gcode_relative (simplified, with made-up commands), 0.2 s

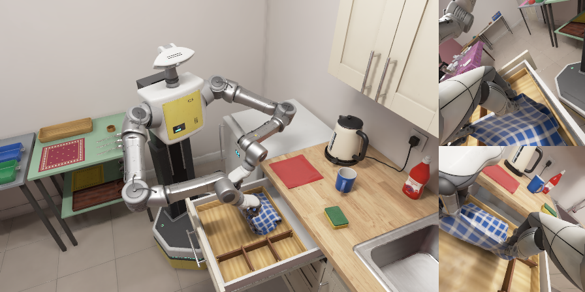R 639 -31 911, 0 0 -100, 36 93 0, 0, tips 17 41 136, 26 54 135, 6 54 135, -11 47 60. L 487 14 915, 0 0 -100, 26 96 0, 0, tips 17 -39 135, 26 -54 136, 9 -53 136, -11 -46 60. Base. Camera 1255 -618 1955, -64 47 -61, 62 78 -6

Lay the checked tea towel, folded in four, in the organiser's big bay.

T1 G91 G1 X-9.7 Y-30.5 Z-29.3
T2 G91 G1 X-10.5 Y-32.4 Z-29.2
T2 M100 (thumb) 0.0 0.1 -0.9
